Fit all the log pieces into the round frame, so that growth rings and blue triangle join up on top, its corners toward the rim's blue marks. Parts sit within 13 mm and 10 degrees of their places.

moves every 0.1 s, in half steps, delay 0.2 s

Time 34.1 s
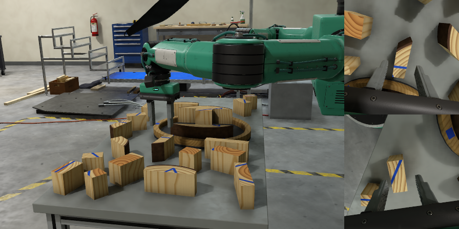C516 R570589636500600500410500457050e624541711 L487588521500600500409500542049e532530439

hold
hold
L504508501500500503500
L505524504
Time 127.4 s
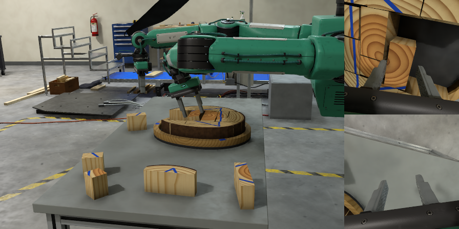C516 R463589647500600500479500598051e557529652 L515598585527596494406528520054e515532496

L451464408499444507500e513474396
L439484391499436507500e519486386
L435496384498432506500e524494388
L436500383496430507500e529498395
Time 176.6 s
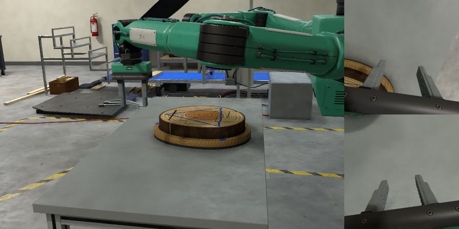C516 R519573659500600500403500522050e603520701 L467573525500600500402500521058e525522452

hold
hold
hold
hold
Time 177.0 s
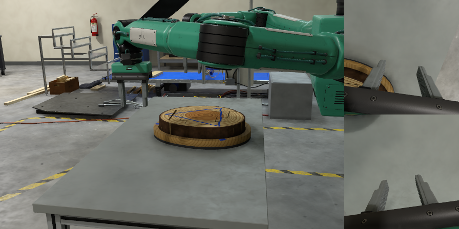C516 R519573659500600500403500522050e603520701 L467573525500600500402500521058e525522452

hold
hold
hold
hold
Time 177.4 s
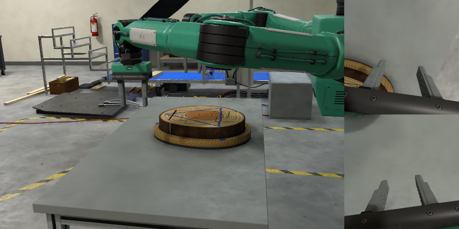C516 R519573659500600500403500523050e603520701 L467573525500600500402500521058e525522452

done
